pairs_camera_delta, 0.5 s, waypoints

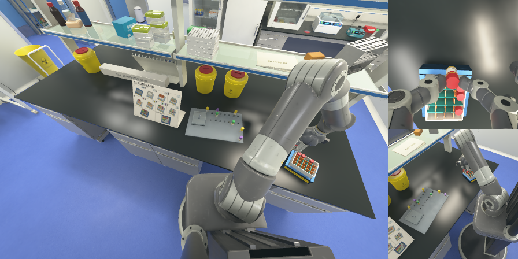R 640 100 807, 4 52 85, 65 -66 37, 16, tips 0 -22 175, 30 94 176, 0 18 178, -30 95 176. Base. Camera 892, 0 -55 -83

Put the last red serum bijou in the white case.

position x=+103 y=+53 z=-17 rotation rx=+0.1 ry=+0.3 rz=-0.1 grip=-15 thumb thumb_x=+0 thumb_y=+9 thumb_z=-3 index index_x=+0 index_y=+0 index_z=+0 middle middle_x=+0 middle_y=-13 middle_z=-5 ring ring_x=+0 ring_y=+0 ring_z=+0 | base forward=+0 left=+0 turn_left=+0.0
